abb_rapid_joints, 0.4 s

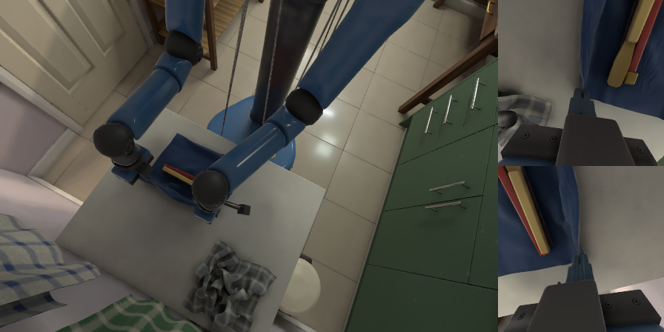R joints -5 18 86 -1 -97 -85, 569 -173 827, 12 0 -99, 99 0 12, 2. L joints -19 21 81 -2 -95 -71, 565 58 824, 12 0 -99, -99 0 -12, 2. Torso joints 678. Base. Camera 606 140 1521, -30 -6 -95, -45 89 8
T_ROB_R: MoveAbsJ [-5.3,17.9,86.0,-0.7,-97.1,-84.7], vmax, fine, tool0;
T_ROB_R: g_MoveTo 2.1;
T_ROB_L: MoveAbsJ [-19.0,21.2,80.5,-2.2,-95.2,-71.5], vmax, fine, tool0;
T_ROB_L: g_MoveTo 2.3;
Set_torso [678.1];
Set_base [0.0,0.0,0.0];

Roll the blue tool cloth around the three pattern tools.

T_ROB_R: MoveAbsJ [-5.8,10.6,98.0,-1.3,-95.1,-84.3], vmax, fine, tool0;
T_ROB_R: g_MoveTo 0.0;
T_ROB_L: MoveAbsJ [-20.9,14.2,92.4,-4.8,-93.9,-70.1], vmax, fine, tool0;
T_ROB_L: g_MoveTo 5.2;
Set_base [0.1,0.1,0.0];
